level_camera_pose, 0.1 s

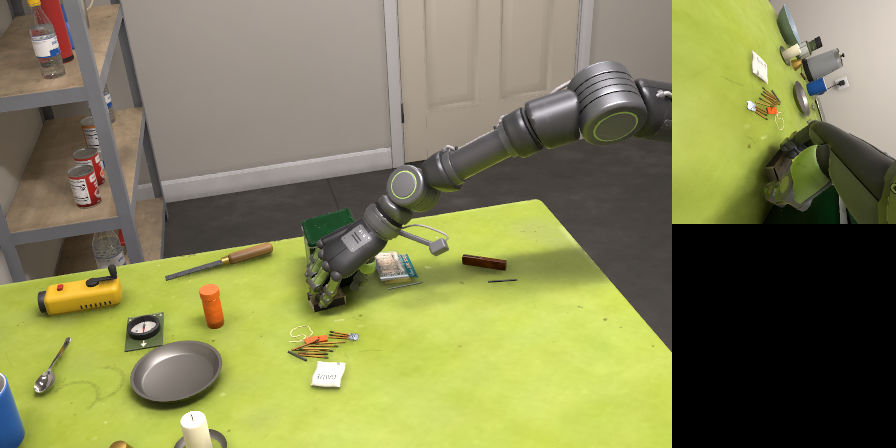R -58 737 1062, -26 92 29, -84 -6 -54, 49, tips 16 17 113, 25 83 114, 6 82 114, -11 83 112, -28 84 97. Camera 764, -4 50 87, 100 9 0
R486684515474592529416494446049t500500500i500500500m500500500r500500500l500500500

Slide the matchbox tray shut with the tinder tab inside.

R485685515470592527415487450035t501512498i500494500m500497500r500496500l500498501
